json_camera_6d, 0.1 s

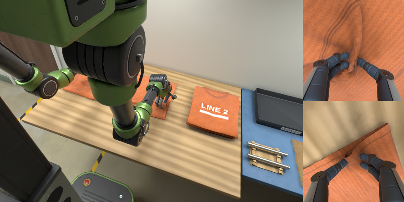R 68 18 1125, -6 69 72, -65 52 -55, 29, tips 0 -23 145, 12 23 146, -12 23 146. L -361 -146 1248, -6 69 72, -19 -71 67, 18, tips 0 17 144, 12 -18 145, -12 -18 145. Base. Camera 843, 6 -69 -72
{"right": {"position": [0.068, 0.018, 1.125], "rotation": [0.756, 0.503, -0.419, -0.653, 0.523, -0.548], "gripper": 0.029, "thumb": [0.000, -0.023, 0.145], "index": [0.012, 0.023, 0.146], "middle": [-0.012, 0.023, 0.146]}, "left": {"position": [-0.361, -0.146, 1.248], "rotation": [-0.979, 0.100, -0.176, -0.194, -0.715, 0.672], "gripper": 0.018, "thumb": [0.000, 0.017, 0.144], "index": [0.012, -0.018, 0.145], "middle": [-0.012, -0.018, 0.145]}, "base": [0.000, 0.000, 0.000]}

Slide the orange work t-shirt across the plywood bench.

{"right": {"position": [0.068, 0.018, 1.125], "rotation": [0.756, 0.503, -0.419, -0.653, 0.524, -0.548], "gripper": 0.004, "thumb": [0.000, -0.007, 0.139], "index": [0.012, 0.011, 0.142], "middle": [-0.012, 0.011, 0.142]}, "left": {"position": [-0.361, -0.146, 1.248], "rotation": [-0.979, 0.100, -0.176, -0.194, -0.715, 0.672], "gripper": 0.026, "thumb": [0.000, 0.023, 0.145], "index": [0.012, -0.022, 0.146], "middle": [-0.012, -0.022, 0.146]}, "base": [0.000, 0.000, 0.000]}
